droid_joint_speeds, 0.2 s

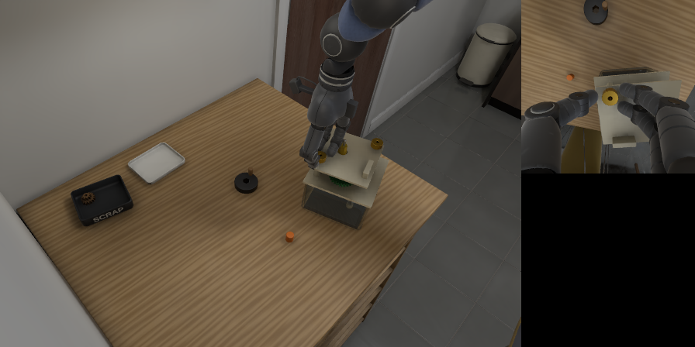R joints 140 25 -131 120 -55 30 -96, 644 -111 178, 0 0 -100, 8 -100 0, 30, tips 0 -27 176, 15 25 178, -15 26 178. Torso joints 592. Base. Camera 386 428 754, 41 -53 -74, -77 -63 3

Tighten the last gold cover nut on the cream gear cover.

[0.07, -0.06, -0.13, 0.02, 0.15, 0.02, -1.82, 0.80, 0.000, 0.000, 0.000, 0.000, 0.000, 0.000, 0.000, 0.000, 0.000, 0.001, 0.000, 0.000, 0.00]
